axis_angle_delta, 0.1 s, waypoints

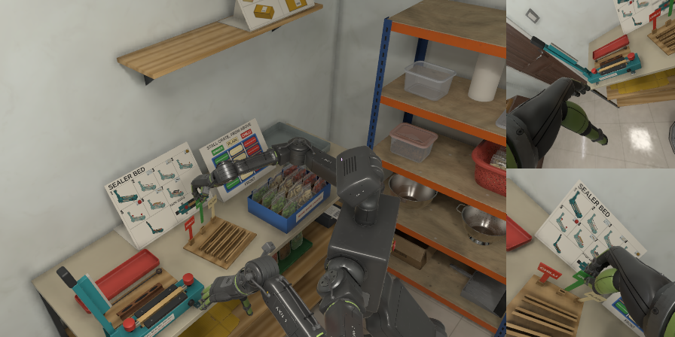R 673 -153 199, 16 -3 -99, 97 -19 16, 0, tips 15 42 124, 24 53 126, 5 53 125, -9 38 59, -21 40 53. L 309 360 344, 0 0 -100, -100 0 0, 96, tips 15 12 123, 21 -106 124, 4 -106 125, -13 -107 122, -28 -104 102. Base. Camera -59 1019 1361, 31 -74 -60, -93 -37 -4

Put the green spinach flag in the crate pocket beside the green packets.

right position: -0.3 -0.3 7.0; rotation: -0.54 0.84 0.03 0.2; thumb: 0.5 3.6 -2.1; index: -0.5 -2.0 -1.0; middle: -0.1 -1.7 -1.0; ring: 0.0 0.0 0.0; little: 0.0 0.0 0.0
left position: 0.0 0.0 0.0
base: 0.0 0.0 0.0
